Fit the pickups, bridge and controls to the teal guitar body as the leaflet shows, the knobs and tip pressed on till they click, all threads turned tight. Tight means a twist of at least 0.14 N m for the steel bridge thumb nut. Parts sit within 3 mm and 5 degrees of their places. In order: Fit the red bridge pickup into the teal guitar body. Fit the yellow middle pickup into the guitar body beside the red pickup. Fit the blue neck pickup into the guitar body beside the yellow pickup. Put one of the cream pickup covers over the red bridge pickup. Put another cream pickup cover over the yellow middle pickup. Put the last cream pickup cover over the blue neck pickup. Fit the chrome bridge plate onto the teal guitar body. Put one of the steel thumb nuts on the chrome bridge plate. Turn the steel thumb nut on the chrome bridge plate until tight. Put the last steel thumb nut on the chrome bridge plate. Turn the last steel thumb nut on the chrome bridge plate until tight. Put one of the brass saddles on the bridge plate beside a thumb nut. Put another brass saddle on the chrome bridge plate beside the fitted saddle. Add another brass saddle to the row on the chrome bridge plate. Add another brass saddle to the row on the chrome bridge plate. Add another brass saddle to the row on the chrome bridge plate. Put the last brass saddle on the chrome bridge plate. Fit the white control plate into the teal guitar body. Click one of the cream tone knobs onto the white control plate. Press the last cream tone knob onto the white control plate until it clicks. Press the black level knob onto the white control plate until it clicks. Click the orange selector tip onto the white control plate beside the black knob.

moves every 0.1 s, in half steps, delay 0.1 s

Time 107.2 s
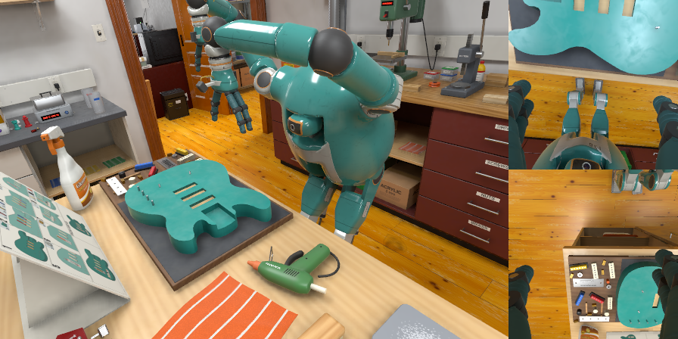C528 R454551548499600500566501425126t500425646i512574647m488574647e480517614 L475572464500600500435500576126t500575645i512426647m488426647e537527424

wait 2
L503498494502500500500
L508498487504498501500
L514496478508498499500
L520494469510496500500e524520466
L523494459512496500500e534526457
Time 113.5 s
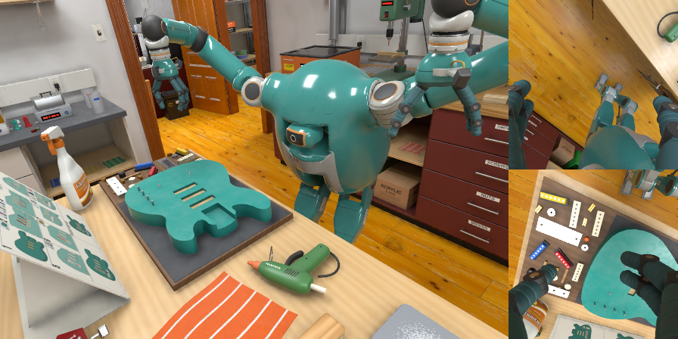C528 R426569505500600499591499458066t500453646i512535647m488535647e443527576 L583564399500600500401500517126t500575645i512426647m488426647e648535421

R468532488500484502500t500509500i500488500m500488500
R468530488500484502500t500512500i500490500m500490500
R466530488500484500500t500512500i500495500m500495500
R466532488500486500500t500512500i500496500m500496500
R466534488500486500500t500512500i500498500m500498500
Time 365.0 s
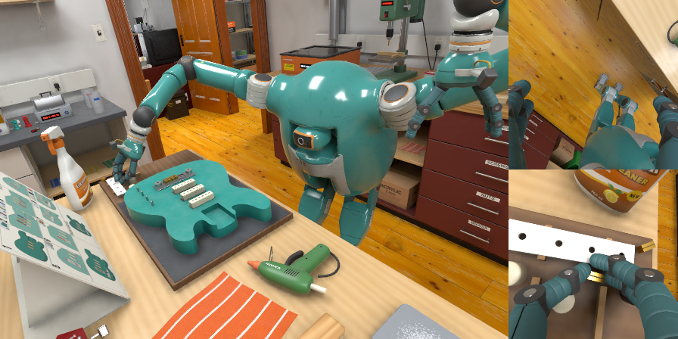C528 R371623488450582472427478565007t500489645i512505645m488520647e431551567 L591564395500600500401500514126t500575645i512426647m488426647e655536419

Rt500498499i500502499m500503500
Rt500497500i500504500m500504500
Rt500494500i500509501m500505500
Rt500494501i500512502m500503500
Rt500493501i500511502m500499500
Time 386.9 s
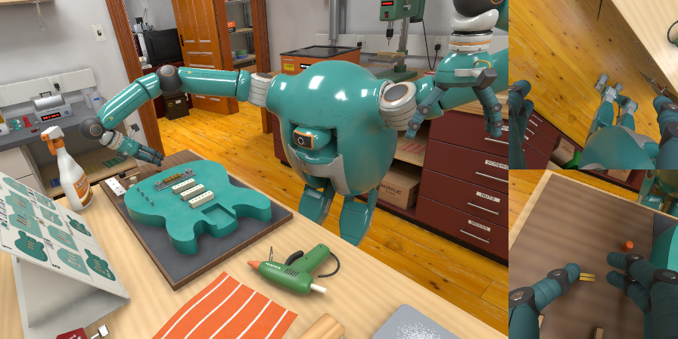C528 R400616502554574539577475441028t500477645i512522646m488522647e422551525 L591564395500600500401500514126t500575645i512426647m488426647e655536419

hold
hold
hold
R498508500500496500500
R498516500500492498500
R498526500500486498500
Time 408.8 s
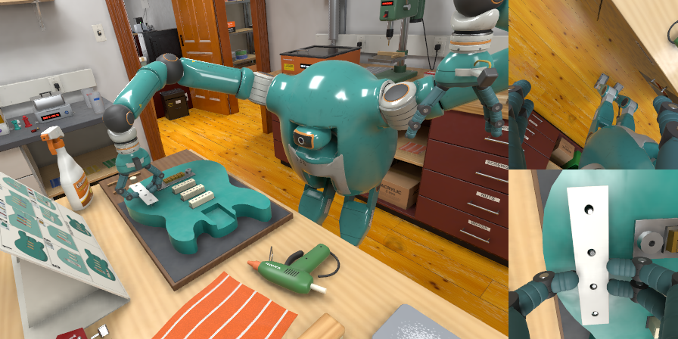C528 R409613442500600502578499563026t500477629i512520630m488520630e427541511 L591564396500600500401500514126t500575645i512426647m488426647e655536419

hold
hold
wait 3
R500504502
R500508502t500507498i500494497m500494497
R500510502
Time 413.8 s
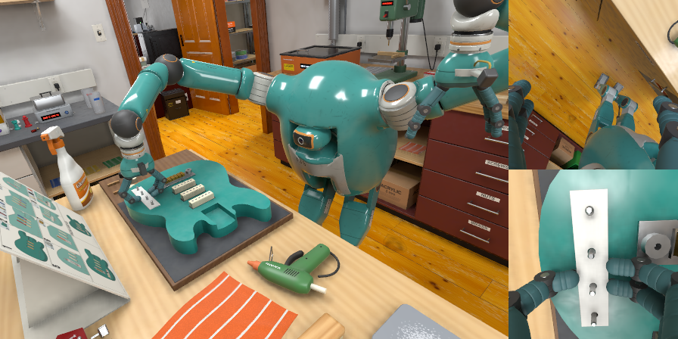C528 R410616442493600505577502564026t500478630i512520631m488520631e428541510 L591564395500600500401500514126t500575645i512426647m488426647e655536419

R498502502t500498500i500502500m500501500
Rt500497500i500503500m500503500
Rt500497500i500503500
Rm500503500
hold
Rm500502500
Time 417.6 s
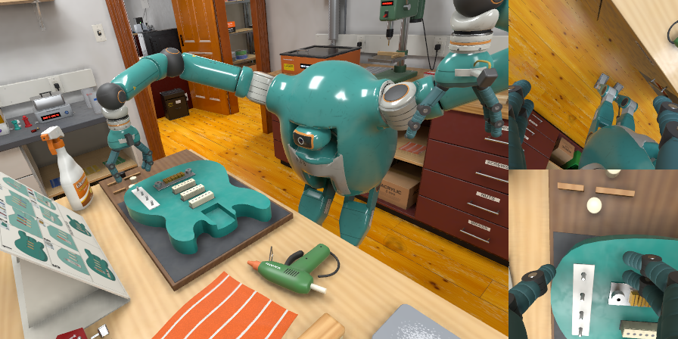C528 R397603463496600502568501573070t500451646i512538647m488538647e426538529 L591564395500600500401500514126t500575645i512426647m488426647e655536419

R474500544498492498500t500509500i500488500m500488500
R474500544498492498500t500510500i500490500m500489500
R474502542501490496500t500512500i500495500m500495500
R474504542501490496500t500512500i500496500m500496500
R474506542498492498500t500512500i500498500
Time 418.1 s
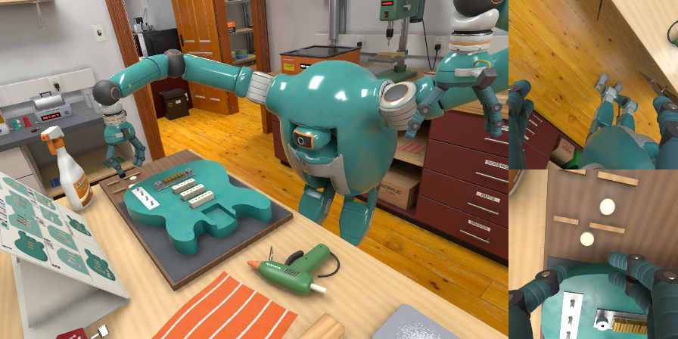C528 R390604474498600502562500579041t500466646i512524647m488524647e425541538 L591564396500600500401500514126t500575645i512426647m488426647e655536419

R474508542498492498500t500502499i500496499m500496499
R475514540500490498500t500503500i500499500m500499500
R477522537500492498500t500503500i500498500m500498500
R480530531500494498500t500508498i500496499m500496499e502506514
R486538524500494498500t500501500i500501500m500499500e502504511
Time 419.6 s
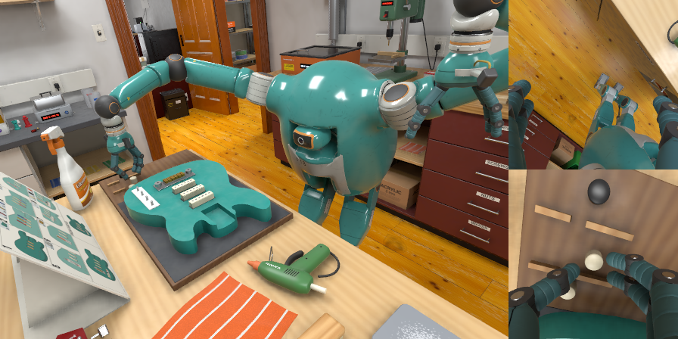C528 R381618488500600500553499584028t500477646i512522646m488522646e425546546 L591564395500600500401500514126t500575645i512426647m488426647e655536419

R500526500
R500516500
R500508500
hold
hold
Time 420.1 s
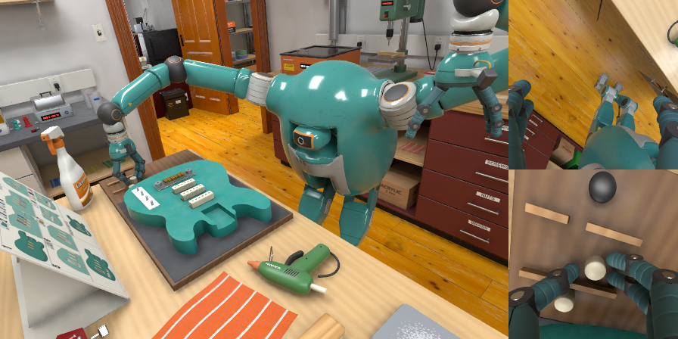C528 R381623488500600500553500585028t500477646i512522646m488522646e424547545 L591564395500600500401500514126t500575645i512426647m488426647e655536419

Rt500504500i500497500m500496500
Rt500505500i500496500
Rt500505500m500496500
Rt500505500i500496500m500495500
Rt500505500i500496500
Rt500505500i500496500m500496500
Rt500501500i500499500m500499500
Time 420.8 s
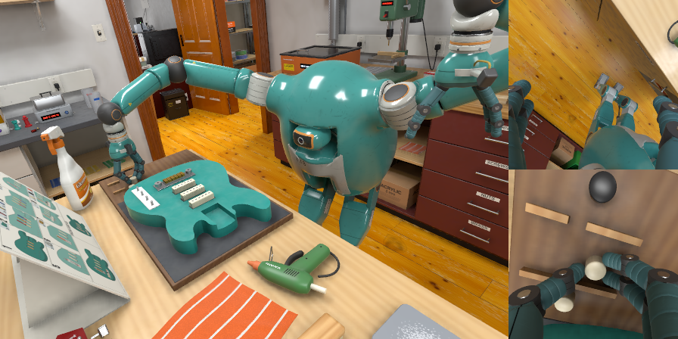C528 R381623488500600500553500585017t500483646i512517647m488517647e424547545 L591564395500600500401500514126t500575645i512426647m488426647e655536419

Rt500507497i500496498m500495498
Rt500513494i500491496m500491496
Rt500516492i500488495m500488495
Rt500515493i500489496
Rm500488496
hold
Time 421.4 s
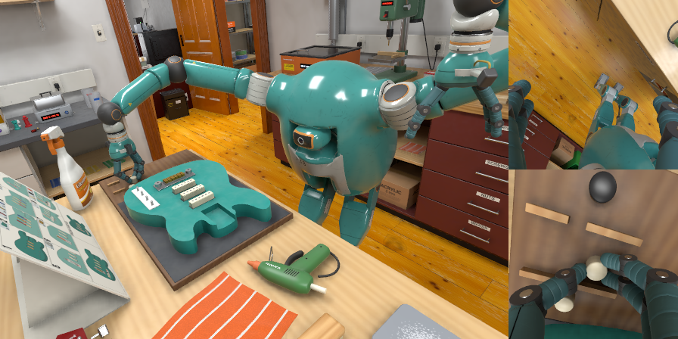C528 R381623488500600500553500585013t500486645i512516646m488516646e424547545 L591564395500600500401500514126t500575645i512426647m488426647e655536419

hold
R500496500
R500488500
R500476500
R500464498
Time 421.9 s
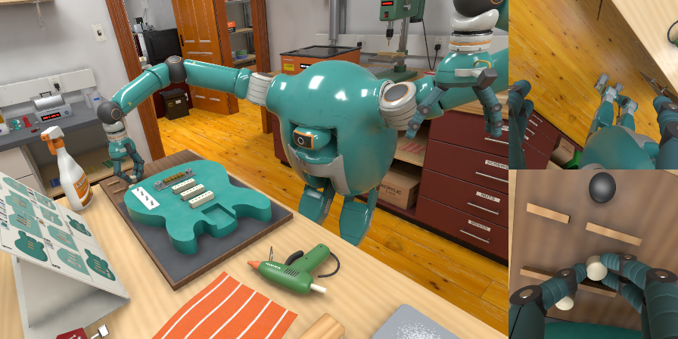C528 R381622488500600500553500585012t500486645i512515646m488516646e425547545 L591564395500600500401500514126t500575645i512426647m488426647e655536419

R506444491
R512430480500502500500
R522432453500504500500
R535444429500506500500e502472456
R546464412500506500500e502474443
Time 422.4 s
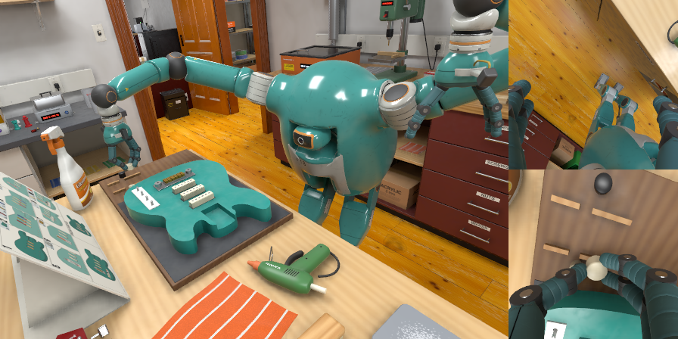C528 R384607483500600499554500584012t500486645i512515645m488516646e425544544 L591564396500600499401500514126t500575645i512426647m488426647e655536419

R548482409498506500500m500487495e500482439
R543496416e500488439
R537498425498504500500
R531506440
R524510455
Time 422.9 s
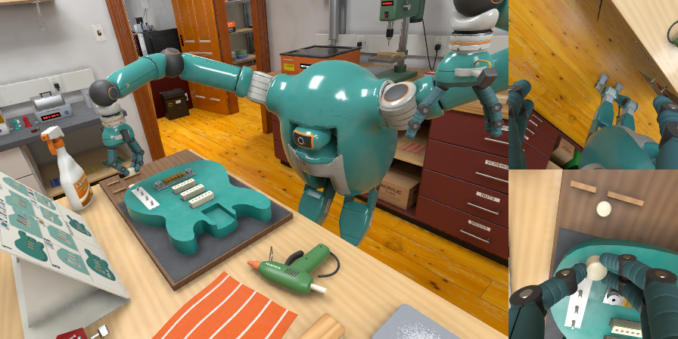C528 R396601460500600499558501581012t500486645i512515646m488516646e426538528 L591564395500600499401500514126t500575645i512426647m488426647e655536419

R515512472
R506512487
R503508496
hold
hold
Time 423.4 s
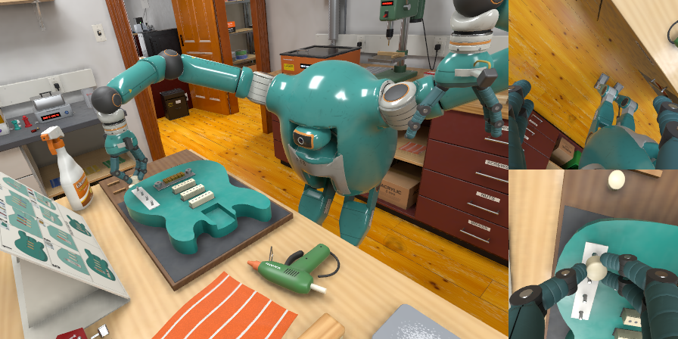C528 R400604453501600499559501581013t500486645i512515646m488516646e426539522 L591564395500600500401500514126t500575645i512426647m488426647e655536419

hold
R500502500
R500506500
R500510500
R500510498
R500510498
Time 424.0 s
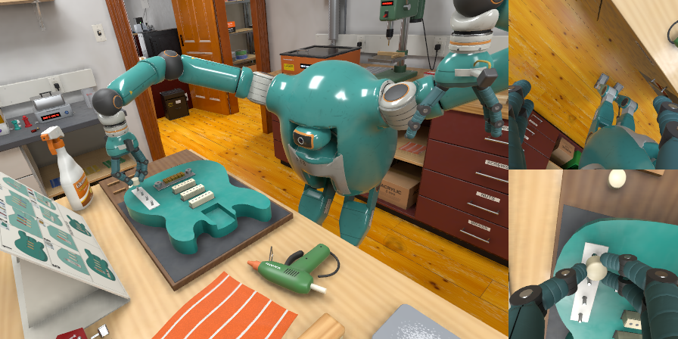C528 R400606453501600498559501581013t500486645i512515646m488516646e426539522 L591564395500600500401500514126t500575645i512426647m488426647e655536419

R500510500
R500508500
R500508500
R500508500
R500508500
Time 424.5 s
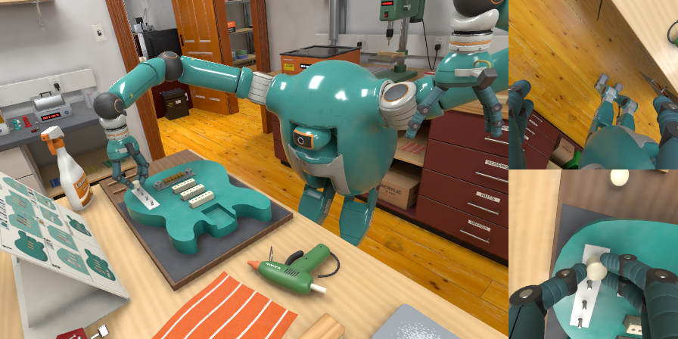C528 R400608453501600498559501581013t500486645i512515646m488516646e425540522 L591564395500600500401500514126t500575645i512426647m488426647e655536419

R500508500
R500510500
R500510500
R500508500
R500506500
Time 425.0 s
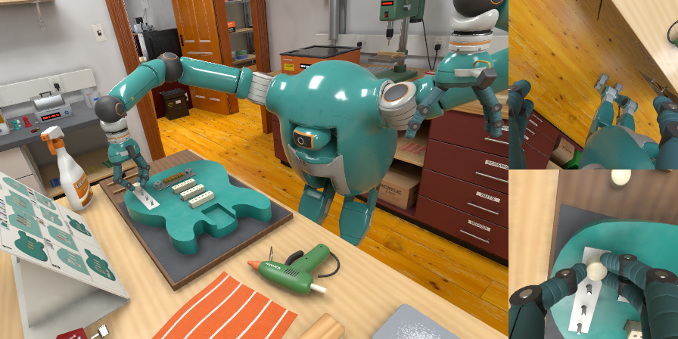C528 R400610453501600499559501581013t500486645i512515646m488516646e425541522 L591564395500600500401500514126t500575645i512426647m488426647e655536419

hold
hold
R500504500t500516493i500487495m500484493
R500508500t500517492i500486495
R500510500m500484493
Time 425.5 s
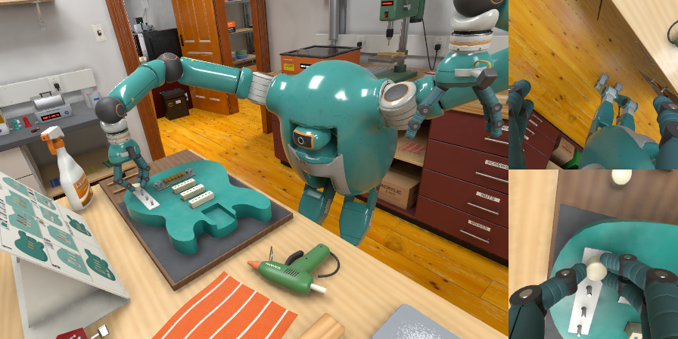C528 R400611453501600498559501581012t500486645i512515646m488515646e425541522 L591564395500600500401500514126t500575645i512426647m488426647e655536419

R500512500
R500516500
R500518500
R500520500
R500520500
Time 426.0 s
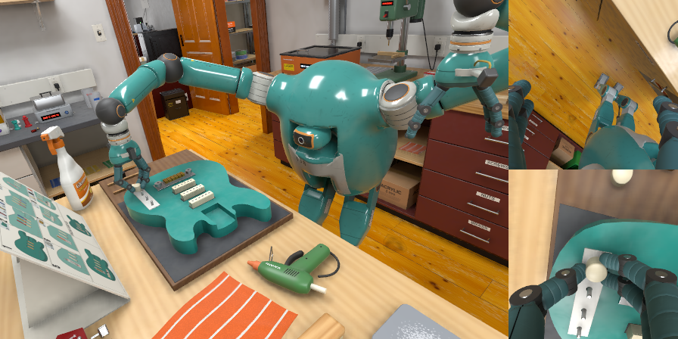C528 R400612453500600498559501581011t500486644i512515645m488514645e425542522 L591564396500600500401500514126t500575645i512426647m488426647e655536419

hold
hold
R500510500
R500504500
R500500500
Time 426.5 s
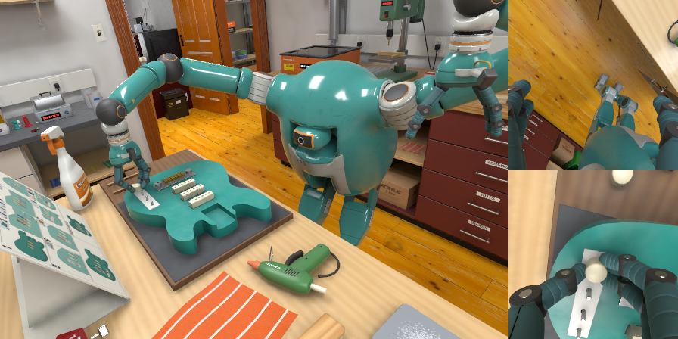C528 R400612453501600498558501581011t500486644i512514645m488514645e425542522 L591564396500600500401500514126t500575645i512426647m488426647e655536419

R500496500
hold
hold
R500496498
hold
hold
R500496500
hold
hold
R500500500
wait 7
Rt500512495i500490496m500490496
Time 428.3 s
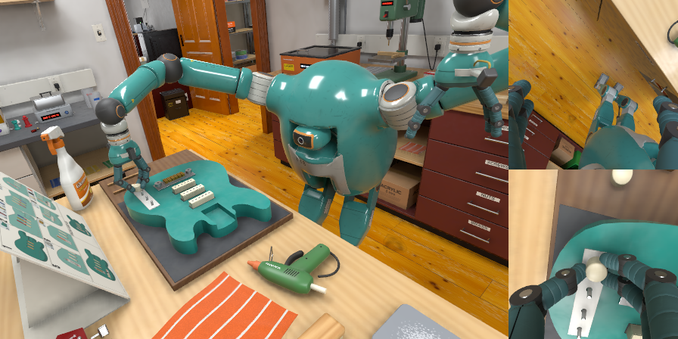C528 R400611453501600498559501581013t500485645i512515646m488515646e425542522 L591564395500600500401500514126t500575645i512426647m488426647e655536419

Rt500504499i500497499m500497499
Rt500499500i500501500m500501500
Rt500498500i500502500m500502500
Rt500497500i500503500m500503500
Ri500503500
Rm500502500
hold
R500498500
R500486500t500498500
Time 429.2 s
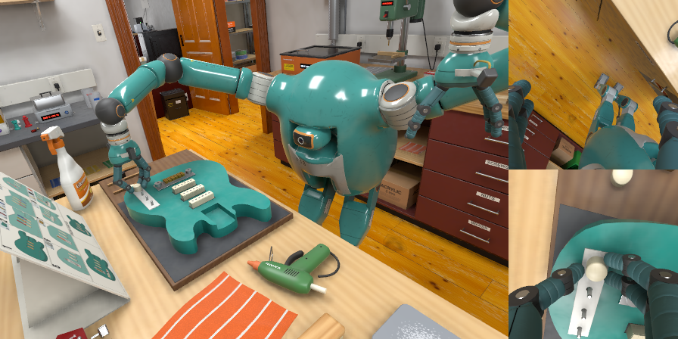C528 R400611453501600498559501581020t500482645i512519646m488519646e425542522 L591564395500600500401500514126t500575645i512426647m488426647e655536419

R499474504500502500500t500497500i500501500
R489464518500506500500m500501500
R473462538500514500500t500496500i500503500m500503500
R457476562502534500500m500503500
R448494576502552500500m500502500
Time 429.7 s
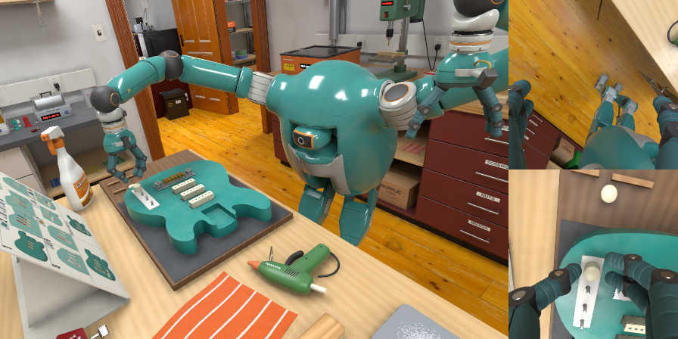C528 R396604459500600498565501576026t500478645i512521646m488521646e425540526 L591564395500600500401500514126t500575645i512426647m488426647e655536419

R453518571502554500500m500501500
R464536557502546500500m500500501
R476544534502534502500
R487544516502524502500
R497534506
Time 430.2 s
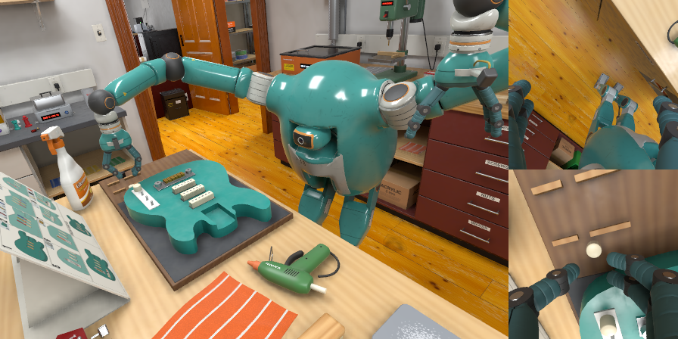C528 R385611473500600500591500542029t500477645i512522646m488522647e424543536 L591564395500600500401500514126t500575645i512426647m488426647e655536419

R500522502e500500498
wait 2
R500500500
hold
R500502500
R500506500
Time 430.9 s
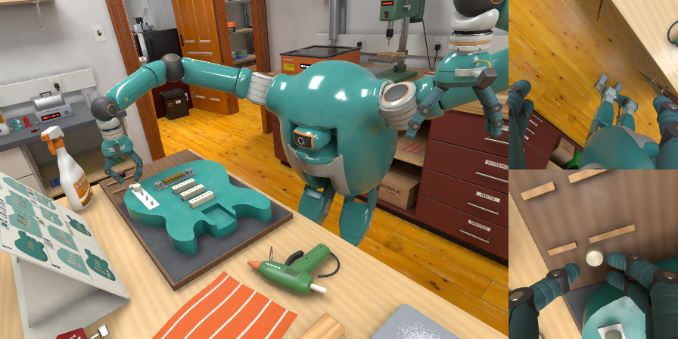C528 R385615474500600500592500540029t500477645i512522646m488522647e424544535 L591564395500600500401500514126t500575645i512426647m488426647e655536419

R500512500
R500520500
R500526500
R500526500
R500524500
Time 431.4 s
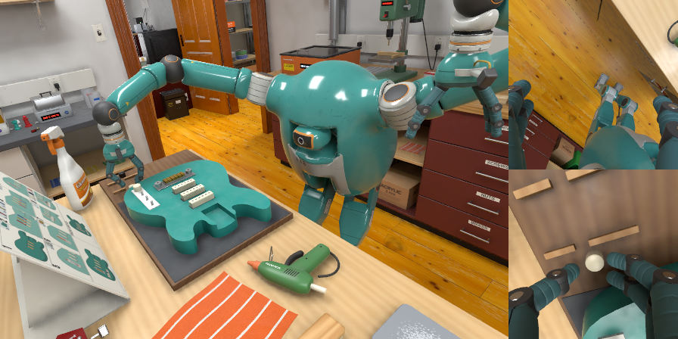C528 R385619474500600500592500540029t500477645i512522646m488522647e424545535 L591564395500600500401500514126t500575645i512426647m488426647e655536419

R502516500
R502510500
hold
hold
Rt500504500i500496500m500495500
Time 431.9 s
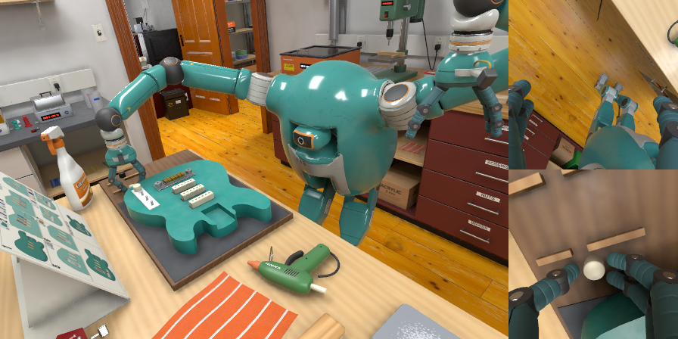C528 R385623474500600500592500540029t500477645i512522646m488522647e423546535 L591564395500600500401500514126t500575645i512426647m488426647e655536419

hold
Rt500504500i500496500m500494499
Rt500504500i500496500m500494499
Rt500504500i500496500m500495500
Rt500504500i500496500m500496500
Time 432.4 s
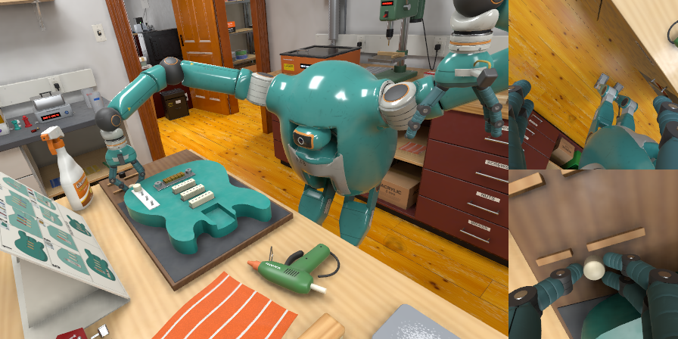C528 R385623474500600500592500540019t500481645i512518646m488516646e423546535 L591564395500600500401500514126t500575645i512426647m488426647e655536419

Rt500499500i500496500m500501500
Rt500504499i500498499m500497499
Rt500510496i500494497m500493497
Rt500515494i500491496m500490496
Rt500511495i500493497m500492497
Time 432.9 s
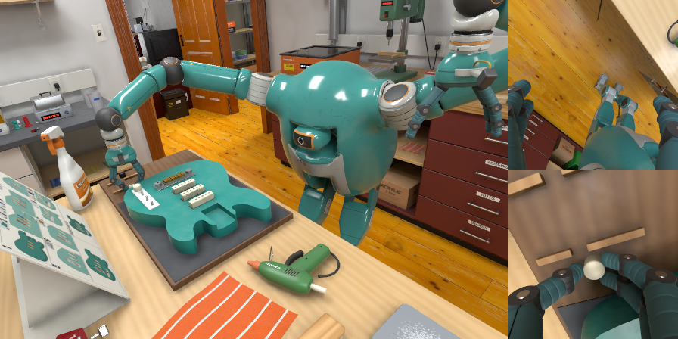C528 R385623474500600500592500540015t500483645i512516646m488514646e423546535 L591564395500600500401500514126t500575645i512426647m488426647e655536419

Rt500510496i500492497m500492497
Rt500510496i500491497
Rm500491497
Rt500511496
Ri500490497
R500496500
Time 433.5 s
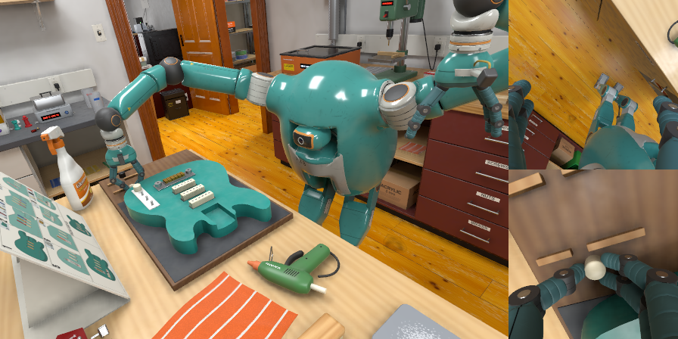C528 R385623474500600500592500540013t500484645i512516646m488513646e423546535 L591564395500600500401500514126t500575645i512426647m488426647e655536419

R498486500t500512496m500490497
R498472500500502500500t500512495
R503456496498500500500t500513495i500490496m500490496
R511432486498494500500i500489496
R521420471500488498500
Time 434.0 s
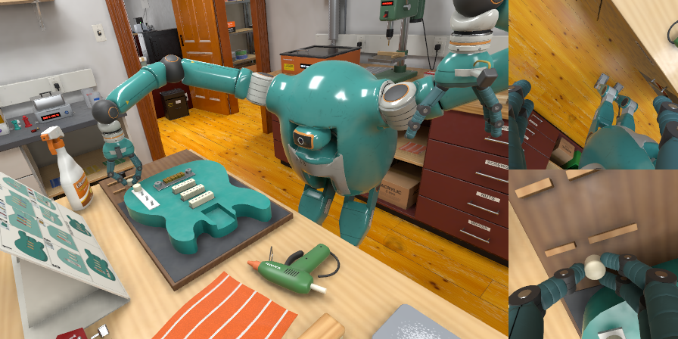C528 R386615473500600499592500540013t500484645i512516646m488513646e424545536 L591564395500600500401500514126t500575645i512426647m488426647e655536419

R538430442500482498500t500514494m500490496e508470463
R555450418500476500500e509472447
R560474413500476500500m500489496e508482443
R556492422498480500500t500515494i500488496e507490448
R546500435498484500500
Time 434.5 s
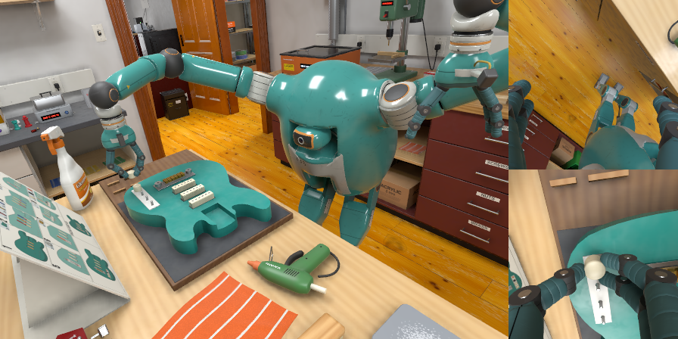C528 R398601455500600499582500557013t500484645i512515646m488513646e426539526 L591564395500600500401500514126t500575645i512426647m488426647e655536419

R535508451498490500500
R522514467
R511516484500498498500
hold
hold
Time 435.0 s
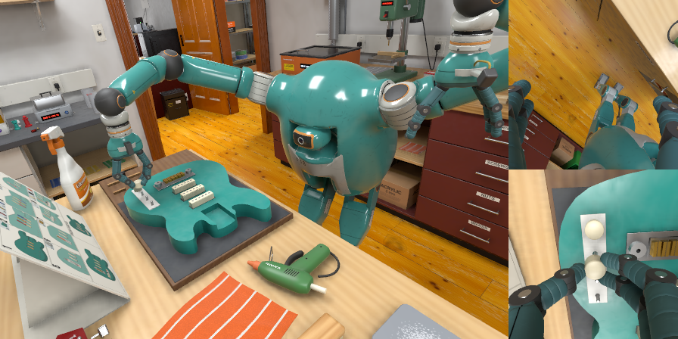C528 R405604446501600499578500562013t500485645i512516646m488513646e427538517 L591564395500600500401500514126t500575645i512426647m488426647e655536419

hold
R502504500
R502508500500500502500
R502510500
R502510500
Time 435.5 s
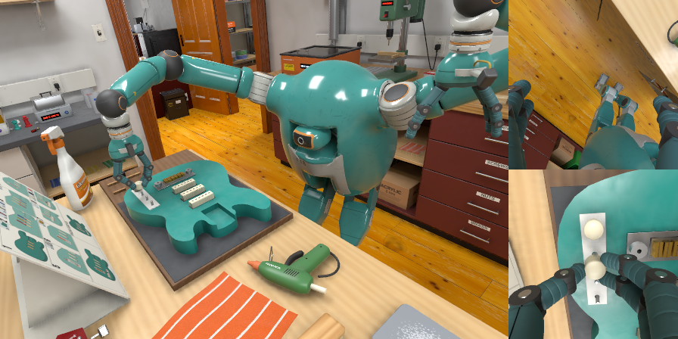C528 R406605446500600498578501562013t500485645i512516646m488513646e427539517 L591564395500600500401500514126t500575645i512426647m488426647e655536419

R502512500
R500512500
R500510500
R500508500
R500508500
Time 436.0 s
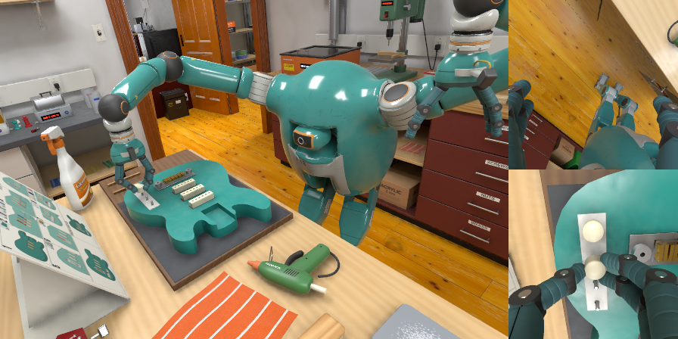C528 R406608446500600498578501562013t500485645i512516646m488513646e426540517 L591564395500600500401500514126t500575645i512426647m488426647e655536419

R500508500
R500508500
R500512500
R500510500
R500508500
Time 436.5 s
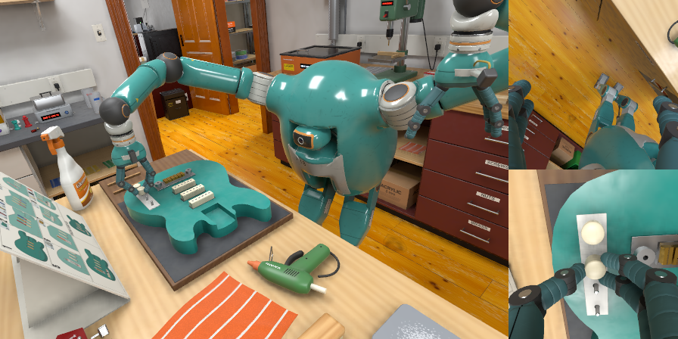C528 R406610446500600499578501562013t500485645i512516646m488513646e426540517 L591564395500600500401500514126t500575645i512426647m488426647e655536419

hold
hold
R500502498
R500504498t500517492i500485493m500487494
R500508500i500484493m500486494
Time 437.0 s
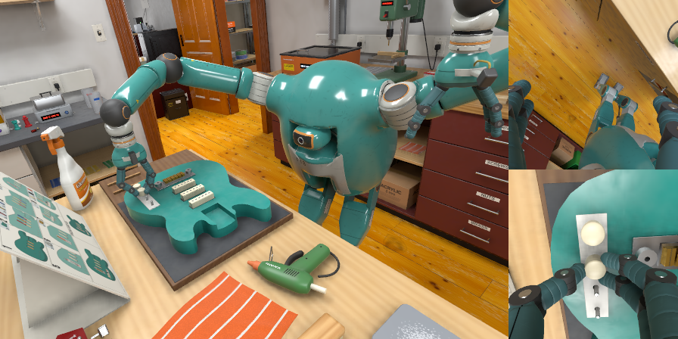C528 R406611446500600499578501562013t500485645i512516646m488513646e426541516 L591564395500600500401500514126t500575645i512426647m488426647e655536419

R500510500t500518492
R500512500m500488495
R500514500
R500518500
R500520500
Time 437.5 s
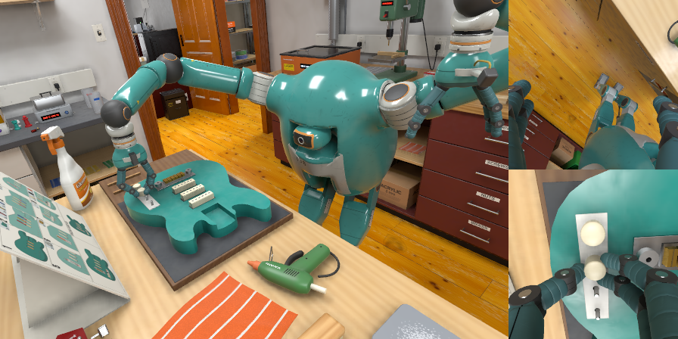C528 R406611445500600498578501562011t500485645i512515645m488510645e426541516 L591564396500600500401500514126t500575645i512426647m488426647e655536419

R500520502m500491497
hold
R498516502i500483494m500494498
R498510502
R498504502
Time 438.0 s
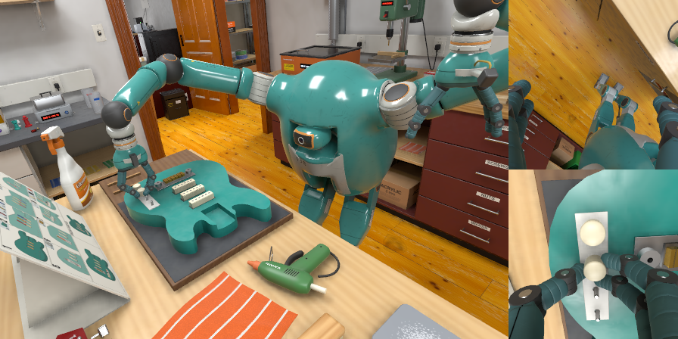C528 R406612445500600498578501562009t500486644i512516645m488508644e426541516 L591564396500600500401500514126t500575645i512426647m488426647e655536419

R498500502
R500496502
hold
hold
hold
R500498502
